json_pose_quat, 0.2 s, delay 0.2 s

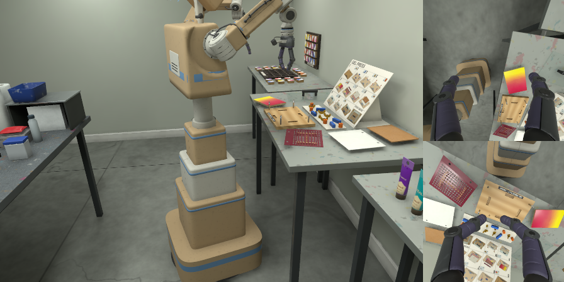R 401 -127 1122, 0 0 -100, -9 100 0, 25, tips 0 -21 146, 0 20 146. L 392 429 1130, 0 0 -100, 99 -12 0, 126, tips 0 75 146, 0 -74 147. Base. Camera -414 -1453 1412, 27 88 -40, 95 -32 -6
{"right": {"position": [0.401, -0.127, 1.122], "rotation": [0.002, 0.043, -0.999, 0.000], "gripper": 0.025, "thumb": [0.000, -0.021, 0.146], "index": [0.000, 0.020, 0.146]}, "left": {"position": [0.392, 0.429, 1.130], "rotation": [0.000, -0.747, -0.664, 0.001], "gripper": 0.126, "thumb": [0.000, 0.075, 0.146], "index": [0.000, -0.074, 0.147]}, "base": [0.000, 0.000, 0.000]}

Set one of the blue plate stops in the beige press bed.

{"right": {"position": [0.401, -0.126, 1.122], "rotation": [0.001, 0.044, -0.999, 0.000], "gripper": 0.024, "index": [0.000, 0.020, 0.147]}, "left": {"rotation": [0.001, -0.747, -0.664, 0.001]}, "base": [0.037, -0.063, 0.247]}
